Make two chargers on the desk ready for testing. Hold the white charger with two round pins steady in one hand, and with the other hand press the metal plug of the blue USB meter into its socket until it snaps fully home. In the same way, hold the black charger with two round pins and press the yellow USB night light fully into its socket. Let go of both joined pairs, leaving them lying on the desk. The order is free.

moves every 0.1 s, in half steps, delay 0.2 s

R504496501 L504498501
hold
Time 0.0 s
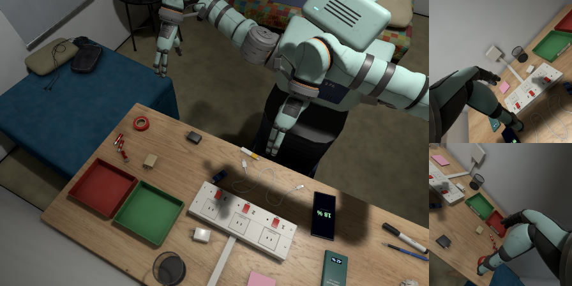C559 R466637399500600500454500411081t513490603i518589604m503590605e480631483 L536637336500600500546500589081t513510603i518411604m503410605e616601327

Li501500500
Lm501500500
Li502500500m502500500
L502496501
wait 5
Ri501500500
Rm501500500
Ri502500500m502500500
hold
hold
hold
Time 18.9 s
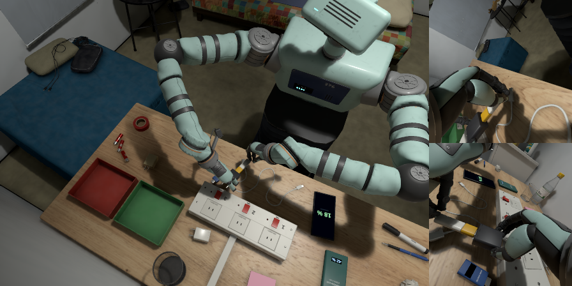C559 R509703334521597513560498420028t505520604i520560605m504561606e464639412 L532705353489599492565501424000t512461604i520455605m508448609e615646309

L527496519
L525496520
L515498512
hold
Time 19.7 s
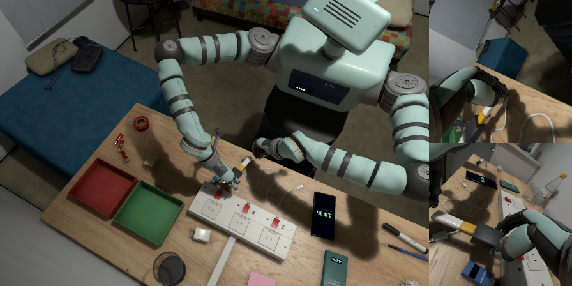C559 R510704335521597514560498420028t507520604i521560606m505560606e464639412 L537705357488599491566501425000t512462604i520455605m505455606e618644308

Re492558505
R502498501e493570506
Re496574505
Rt509530489i497483495m499483493e499574504
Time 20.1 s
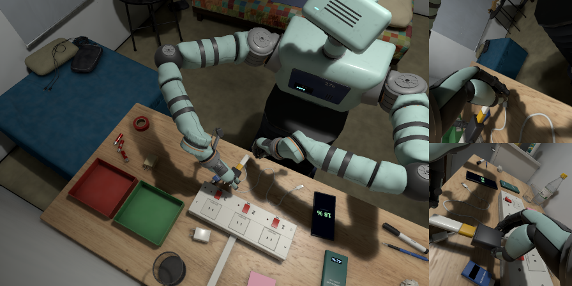C559 R511704335521597514561498421027t505520603i521560606m506561606e462645414 L537705357488599491566501425000t512462604i520455605m505455606e618644308

Re504578501
Re511580498
R504494501e517582494
Re523586489
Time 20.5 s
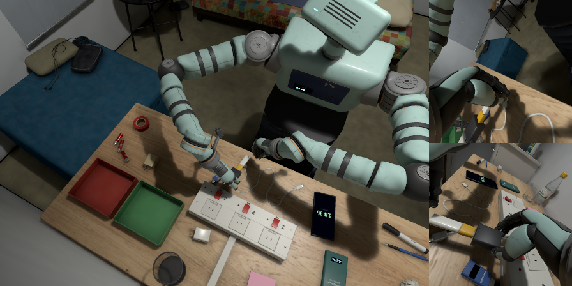C559 R510704335521597514561498420027t506520604i521560606m505561606e462661416 L537705357488599491566501425000t512462604i520455605m505455606e618644308

Re531588486
Re539586481
Re535564481
R502496501
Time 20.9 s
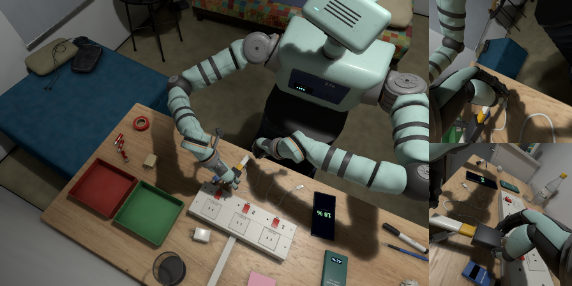C559 R510704335522597514560498420028t506520604i521560606m505561606e467679415 L537705357488599491566501425000t512462604i520455605m505455606e618644308

Rt510531489
hold
hold
R494486511t508529489i497484495
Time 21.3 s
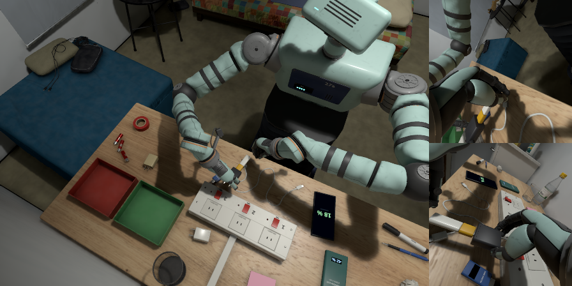C559 R510704335521597514560498420028t507520604i521560606m505561606e471687413 L537705357488599491566501425000t512462604i520455605m505455606e618644308

R483476522500502500500t507527491m499485494
R473476533500516500500i498485496
R466482540500530500500t506526492m500486495
R461486547501534498500t506525492i498486496e483494568
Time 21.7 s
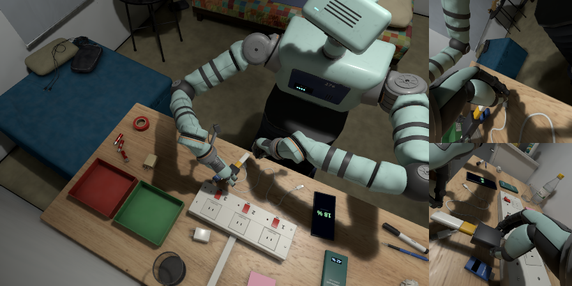C559 R508701338522597513558498419028t508520604i521560606m505560606e469686415 L537705357488599491566501425000t512462604i520455605m505455606e618644308

R456488554503534499500i497485496m500489496e486492576
R450492558503536499500e490488584
R447494561501536498500
R444500564500536500500
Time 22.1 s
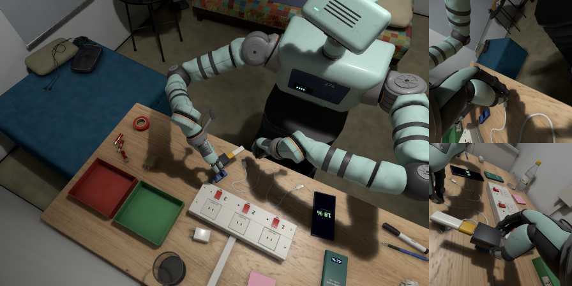C559 R498699349525596508535498406027t509520604i521561606m505558605e465683431 L537705357488599491566501425000t512462604i520455605m505455606e618644308

R443502566503536499500t504524492
R444506564503534499500e515492585
R446510563503534499500e522504577
R449516562502536501500e528510573
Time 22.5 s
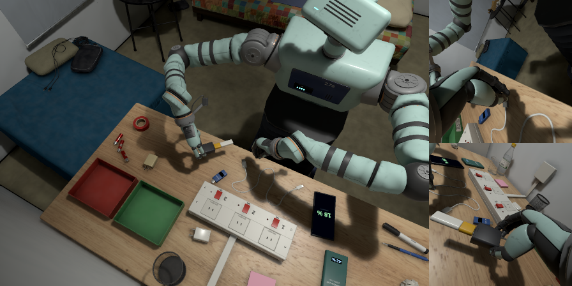C559 R485699363528596501508498400027t508520604i521561606m505558605e465679453 L537705357488599491566501425000t512462604i520455605m505455606e618644308

R450520558500536500500e533516566
R457524552501536498500e533520553 L504496501
R464528544503534499500
R470536536502526501500
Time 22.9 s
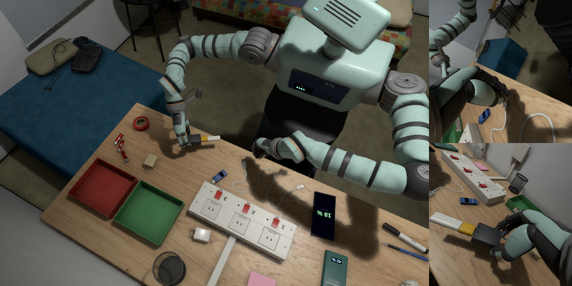C559 R473704375528596493481498402027t508520604i521561606m505558605e471681470 L537705357488599491566501425000t512462604i520455605m505455606e618644308

R477540528500516500500
R487534517500508500500
R497524507t503518495i498489497m500493497
R501512503t501506499i499496499m500498499
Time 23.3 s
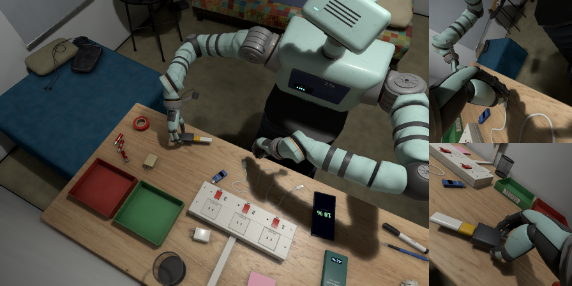C559 R467712382527596489465499406027t508520604i521561606m505558605e478686479 L537705357488599491566501425000t512462604i520455605m505455606e618644308

Rt500499500i500501500m500501500
Rt500499500i500501500m500501500
Rt500499500i500502500m500502500
Rt500498500i500502500m500502500
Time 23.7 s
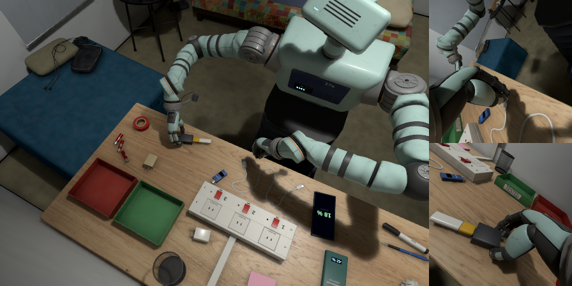C559 R466715383527596489464499407030t507518604i521562606m505559605e480688479 L537705357488599491566501425000t512462604i520455605m505455606e618644308

Rt501494500i500505500m500506500
Rt503490500i499509500m500510500
Rt504492500i499506500m500508500
Rt504496500
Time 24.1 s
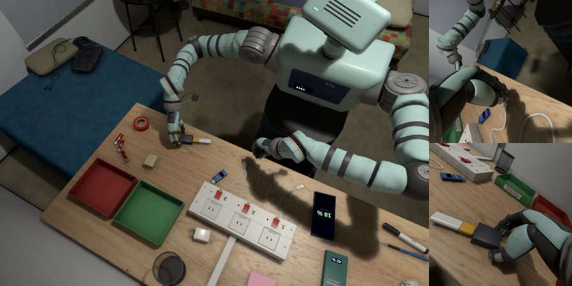C559 R466715383527596489464499407038t508514604i521566606m505564605e480688479 L537705357488599491566501425000t512462604i520455605m505455606e618644308

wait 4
Rm501500500
hold
hold
R503480497 L500496500t501499500i499500500m500501499
R504462491t501503500i500499499m500498500 L498496499501500498500t500509501i501492501m500493500
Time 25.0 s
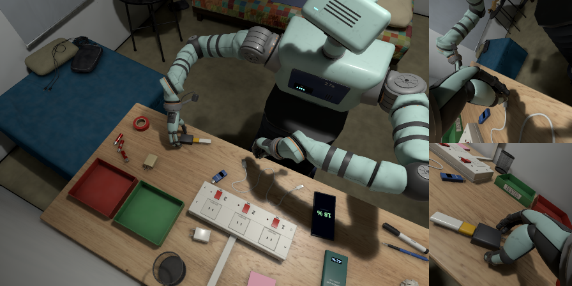C559 R466715383527596489464499407049t512508604i520571606m506570605e480688479 L537705357488599491566501425000t512462604i520455605m505455606e618644308

R507452477t501504501i499500500e471476474 L493494497503502497500t500519501i502484501m500484500
R509450459501500503500t501512499i499496499m499495499 L487492495503502497500t500522500i500482500m500482499
R513450437502498505500t500503500i500498500m500499500 L478492492i499488499
R516454423502496507500t500498500 L471490491503502499500
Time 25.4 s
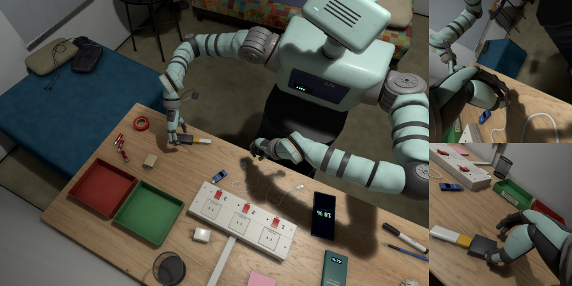C559 R467707379526596489464499407045t513511604i520570605m506568605e476685477 L535704356490599492566501425016t512474605i521445606m505445606e617644308

R520464413501496509500e455466408 L470490489503502497500m500498500
R520470407501496509500e464482397 L468490488
R521476405502496507500t500498500e473496389 L466488489501500498500
R521482403502498507500e485510386 L466490489501502496500
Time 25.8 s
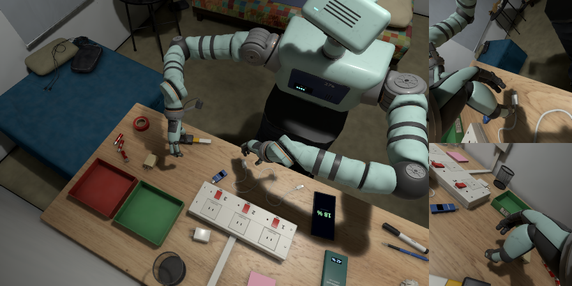C559 R470699361521597492467500406043t513512604i520568605m506568605e466675461 L529703354492600494565501424036t512485605i520436605m505436605e613646310

R522486401501498509500e495518383 L464490487
R522488401501496509500e505518384 L466490487503500499500
R524494402502496507500e515518386 L466494489503500499500
R524496402502496507500e524516390 L466494487
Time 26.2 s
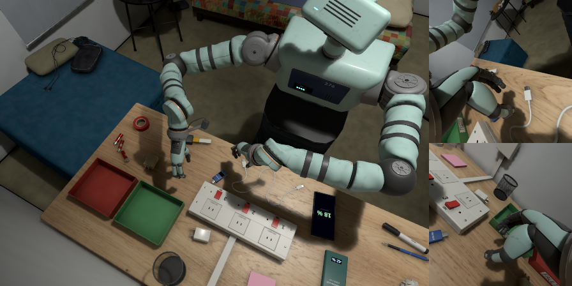C559 R474696340516599495469500405044t513511604i520568605m506568605e462675437 L520701351495600496564500423037t512485605i520436605m505436605e606647313

R524500402501496509500 L466494487501502498500
R524504402499496508500 L466496489
R523508404501496509500 L466500489503500499500
R521512410500496511500 L470502489503500497500
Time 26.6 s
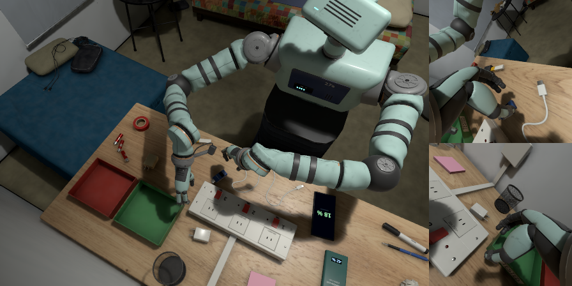C559 R478696318511599497471501404044t513511604i520568605m506568605e466677413 L512700348497600497563500422037t512485605i520436605m505436605e599649316

R521514422500496511500 L474504490
R519518437500494511500 L477508493501502498500
R515520454501496509500 L486514497
R511520472500498506500 L492516499501500498500
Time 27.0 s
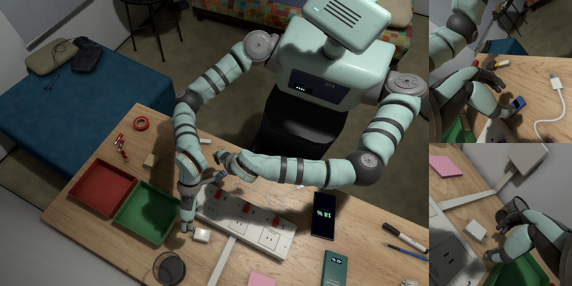C559 R481699300504600499474500403044t513511604i520568605m506568605e475677395 L505702345499600500563500422037t512485605i520436605m505436605e592652321

R509512486500498504500 L498508499
hold
R504498501
hold
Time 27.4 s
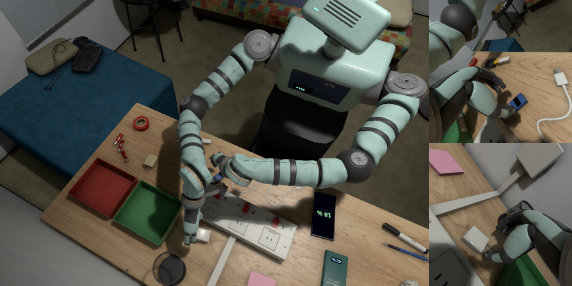C559 R482703294500600500476500403044t513511604i520568605m506568605e480677389 L503705345501600500562500422037t512485605i520436605m505436605e588655324

R504500501 L504500501
R504514501 L502514501
R504530501498500499500 L502530501499500502500
R504538501 L504538501
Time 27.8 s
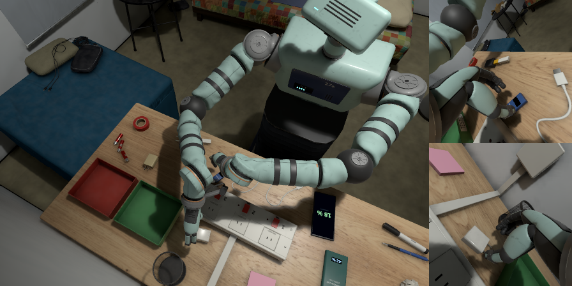C559 R483704294500600500476500403044t513511604i520568605m506568605e480677389 L503706345500600500562500422037t512485605i520436605m505436605e588655324

R504538501 L504538501e495522507
R504530501 L504530501
R503520503 L504518501
R501508503 L504508501
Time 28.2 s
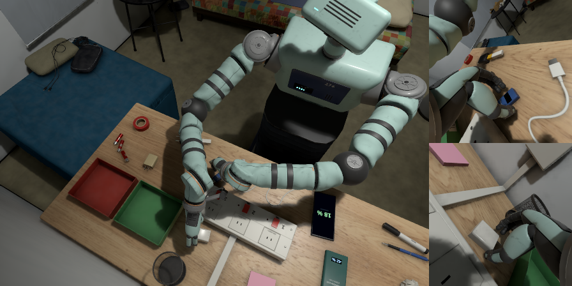C559 R483713294501600499476499403044t513511604i520568605m506568605e481681390 L503714345500600500562500422037t512485605i520436605m505436605e588659325

hold
hold
Rt500503500i500497500m500497500 Lt501497500i500502500m500503500
Rt500505500i500495500m500495500 Lt500494500i500504500m500505500
Ri500495500m500495500 Li500505500
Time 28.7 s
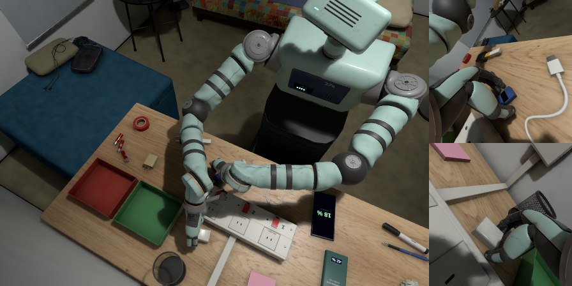C559 R483715294500600499476499403044t513511604i520568605m506568605e482683390 L503716345500600500562500422037t512486604i520436605m505436605e588661325

Rt500504500i500495500m500495500 Li500504500m500505500
Rt500504500i500495500m500495500 Lt500495500i500504500m500505500
Rt500499500i500495500m500495500 Lt500494500i500504500m500505500
Rt500503500i500499500m500499500 Li500504500m500505500
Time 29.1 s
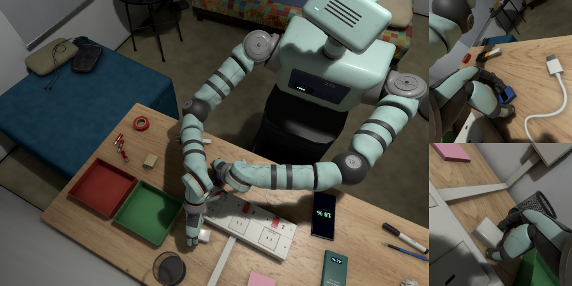C559 R483715294500600499476499403034t513515604i520563605m506562605e482683390 L503716344500600500562500422030t512483605i520441605m505441605e588661325

Rt501511498i499497499m500497498 Lt500493500i500504500m500505500
Rt501518497i499495499m499495498 Lt501493499i500504500m500505500
Rt501517496i499493498 Lt501498499i500505500m500499500
Rt501516496i499490498m500493498 Lt501493499i500501500m500502499
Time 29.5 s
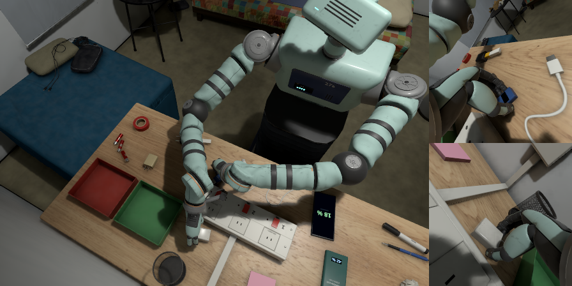C559 R483715294500600499476499403032t513516605i520561605m506560605e482683390 L503716344500600500562500422022t512481605i520446605m505446606e588661325

Ri499487498 Lt501486497i499503499m500505498
Rt502514497 Lt502480495i499505498m499508497
Lt502480494i499507497
Lm499509496
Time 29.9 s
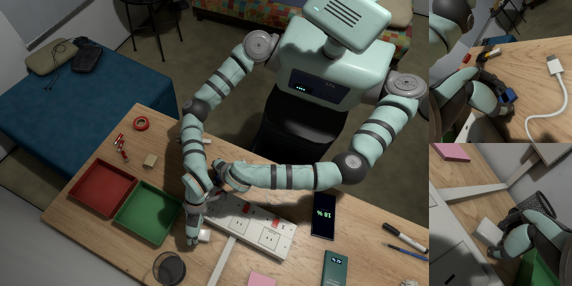C559 R483715294500600499476499403028t512519604i521562605m505558604e482683390 L503716344500600500562500422021t512480605i520447606m506447605e588661325

Li499508498
hold
Rt503516496m500496499
hold
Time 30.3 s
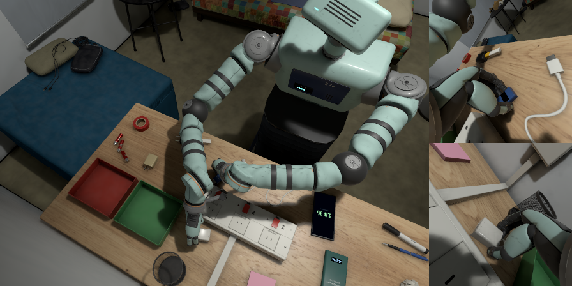C559 R483715294500600499476499403028t512518604i521561606m505557604e482683390 L503716344500600500562500422019t513479605i520447605m505447605e588661325

R502494501 L503498503
R504478501 L504488501
R505458504 L509474499
R508442507 L525458497499502502500
R517436513500498500500 L543448495499504504500
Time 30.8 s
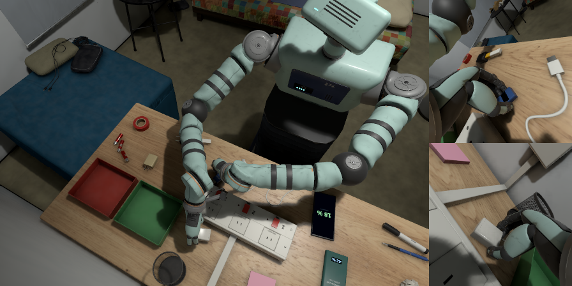C559 R483713294501600499476499403028t512519604i521561606m506557604e481682390 L503715345500600500562500422019t513479604i520447605m505447605e588660325

R533440525500488500500 L562446489495508507500
R552450539500476500500 L581450483494510511500e577470448
R566462552500470500500 L594458478494512511500e592474449
R576472560500468500500 L598466473495512509500e595486457
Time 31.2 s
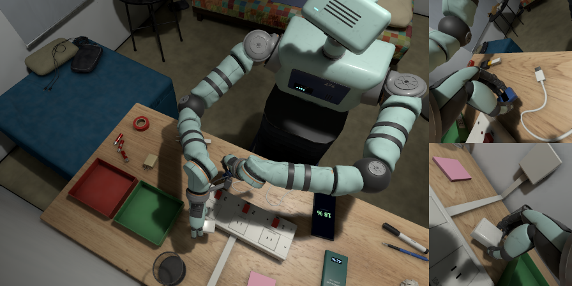C559 R488700298500600499482499402028t512519604i521561606m506557604e479678391 L514705342495600497559500419019t513479604i520447605m505447605e597655318

R579482562500466500500 L592476471496512509500e594498467
R578488559501466498500 L581484466496512511500t501482495i498508497
R569498549501466498500 L558494464496514511500
R556508538499466497500t504516496i497488497m500496499 L532504465496514511500
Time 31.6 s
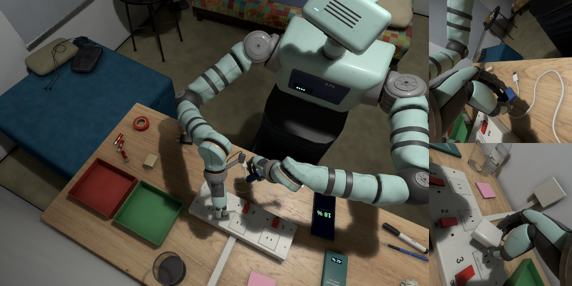C559 R504695311500600498506498400028t512519604i521561606m506557604e474679397 L533699336486599493552502415019t513479604i520447605m505447605e618650308

R540514526501474496500 L504506472497510507500
R524514515501484498500 L484506481497504503500
R512508507 L486504491497502501500
R505500504501498498500
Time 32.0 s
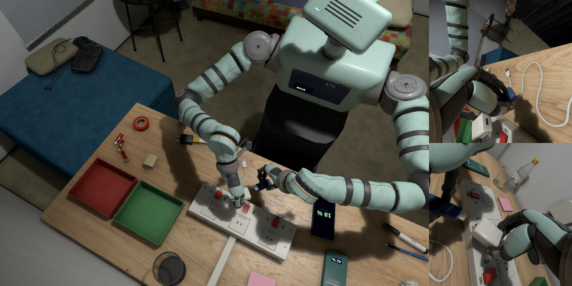C559 R514697318501600498527497404028t514518604i520561606m506557604e474682401 L538699329478597492545503411019t512479605i519447605m505447605e628654306

hold
hold
R500498500501500496500 L503496497498506499500
R500498500505500491500t501516496m500498500 L503496493497514497500
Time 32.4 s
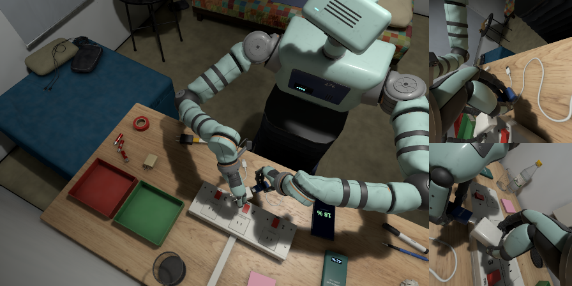C559 R515698319502600498529497404028t514518604i520561606m506556604e474683401 L536700328478597492544502410019t512479605i519447605m505447605e626654306

R500496500 L500498494t500482495m500509497
R500496500501500498500 L497498497
hold
hold
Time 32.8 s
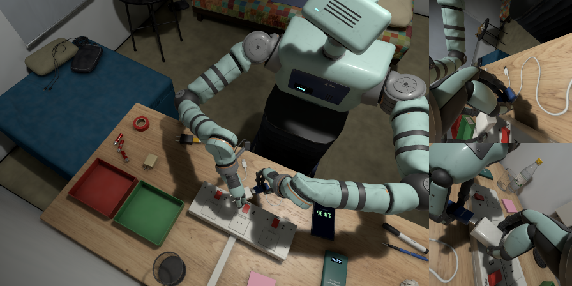C559 R515698318506600500529499404028t513518604i520561606m505557605e474682401 L536700327479597492538501408019t512479604i519447605m505447606e625654306

L501496503
R501496503
hold
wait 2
R503498503
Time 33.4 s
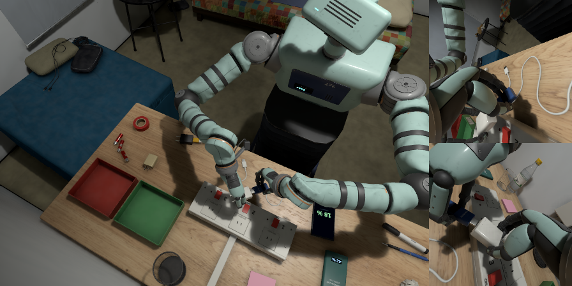C559 R515698318506600500529498404028t513518604i520561606m505557605e474683401 L536700327479597492539500408019t511479604i519447605m505447606e624654307

hold
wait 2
L501496503503494503500
L500496504505490504500
L499496502503492503500
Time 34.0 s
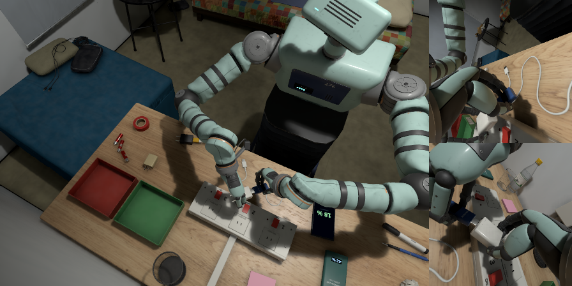C559 R515699319506600500529498404028t513518604i520561606m505557605e474683401 L536700327479597492539500408019t511479604i519447605m505447606e624654307

L499496502
L499496502
L499498502
L499500504
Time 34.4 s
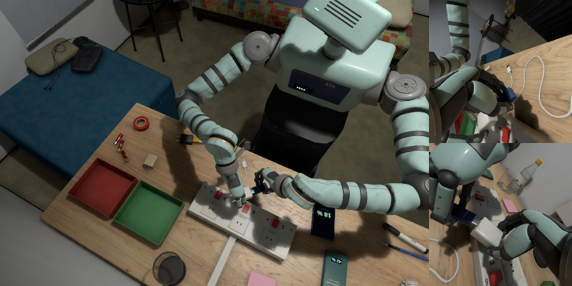C559 R515699319506600500529498404028t513518604i520561606m505557605e474683401 L535700327477597493543503410019t511479604i519447605m505447606e626655306

L500500506
L500500506
hold
L500498504
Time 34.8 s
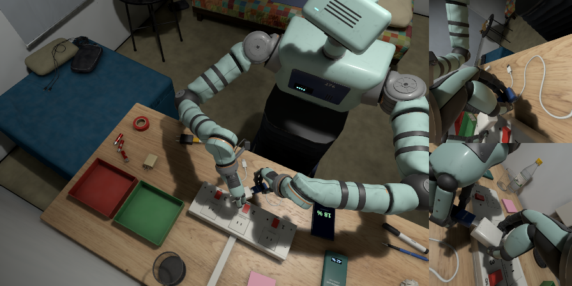C559 R515699319506600500529498404028t513519604i520561606m505557605e474683401 L535700327477597493543503410019t511479604i519447605m505447606e625655306

L500498504
L501498503501502498500
L500496500504502495500
L499490497506506489500
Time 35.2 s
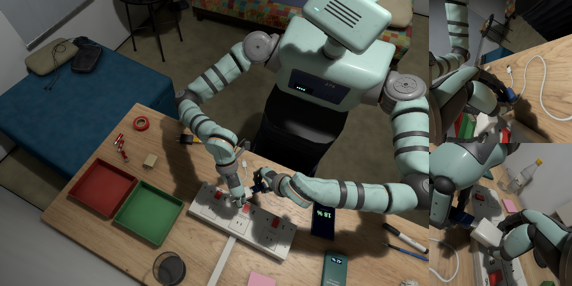C559 R515699319506600500529498404028t512519604i520561606m505557605e474683401 L535701328477597493543503410019t511479605i519447605m505447606e625656307

L498488495506508485500
L496486492508510479500
L497484490509512476500
L498488495506510483500t502482495m500510495
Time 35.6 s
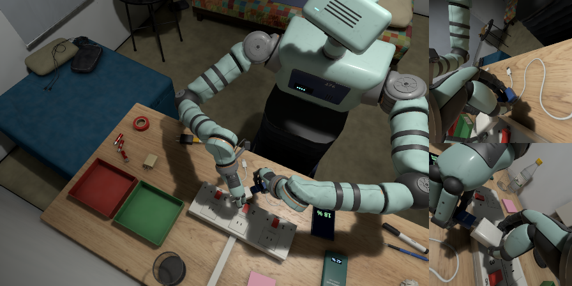C559 R515699319506600500529498404028t512519604i520561606m505557605e474683401 L534700327484599497540504408019t511479605i519447605m505447606e620654307

L499492497504504491500e475510510
hold
hold
Rt501516496
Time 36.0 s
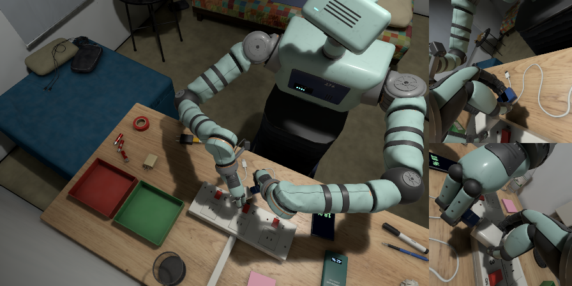C559 R515699319506600500529498404028t513519604i520561606m505557605e474683401 L534698326498600503534504406019t511479605i519447605m506447605e612653310

hold
Rt501519495i499486496m500496499 L501498503t503478494i499510497m498512495
Rt503530489i498480494m500490497 L499496502498500499500t505468487i498515494m498517491
Rt504534486i498478492m499488495 L497496501497498497500t505464484i498517493m498519490e488508504
Rt504535485i497476492m499487495 L494496500e485514507
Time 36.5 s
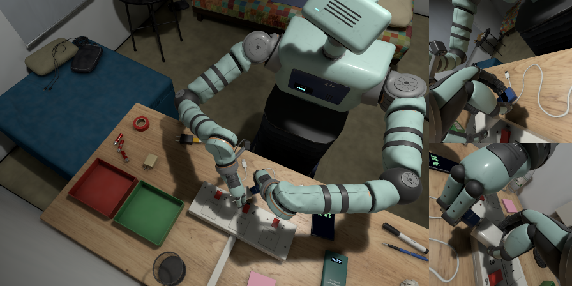C559 R515699319506600500529498404028t513519604i520561606m505557605e474683401 L534698326498600503535504406019t511479605i519447605m506447605e612654310

L490498498e482514508
Rm500487495 L489498496e479512509
Rt506534485 L487496495e479514509
L487496495e477512511
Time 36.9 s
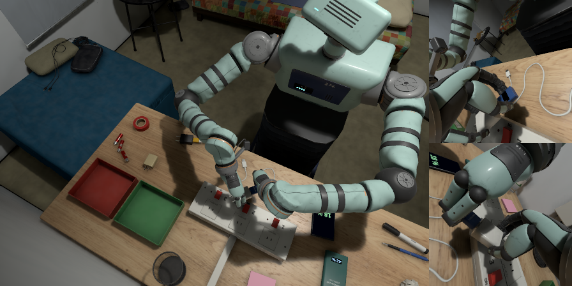C559 R515698318506600500529498404026t511520604i521561606m505557605e474683401 L532698325500600502535502407018t513478605i521448605m509448605e610655311

L487498495e479512511
Ri497478493m500483492 L491496495t502464483m495517492
hold
L503496499
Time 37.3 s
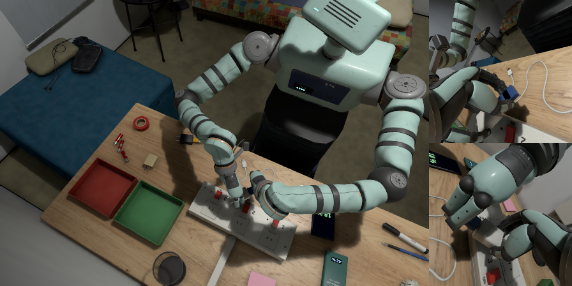C559 R514699318506600500528498404026t509521604i520562606m504558605e474683401 L530698325500600503535502406018t516477605i521447605m510447605e607657312

L510498502
L514498503
L514496503
hold
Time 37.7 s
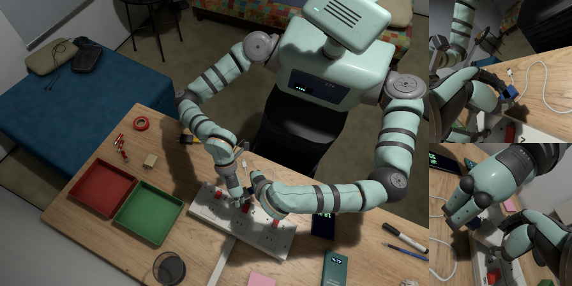C559 R514699318506600500528498404026t509521604i519562606m504557605e474683401 L531698325500600502535502406017t517476605i521446605m510446606e608658312

Rt505534485m500484493 L503496503
hold
hold
Lt502473489i497513495m495515493
